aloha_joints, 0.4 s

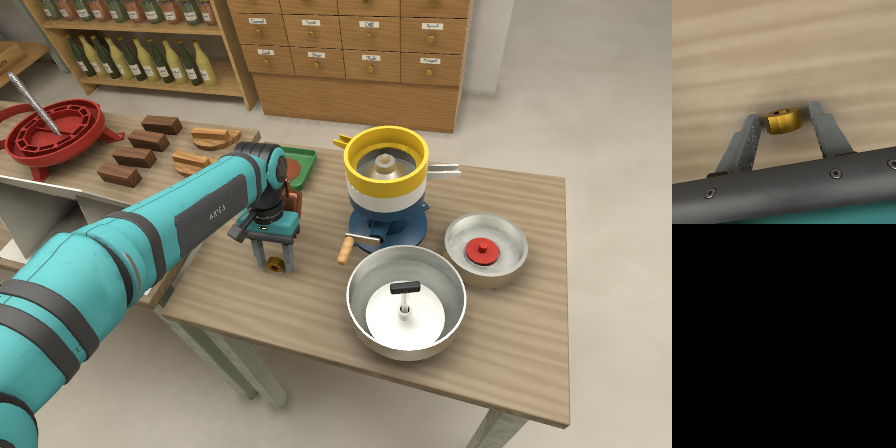R joints 4 14 102 0 80 0, 701 -49 21, -28 2 -96, 8 100 0, 52. Camera 274 -343 721, 60 20 -78, 18 -98 -12
[0.077, 0.252, 1.784, 0.001, 1.391, -0.002, 0.47]

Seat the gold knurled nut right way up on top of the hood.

[0.078, 0.131, 1.924, 0.002, 1.042, -0.003, 0.47]
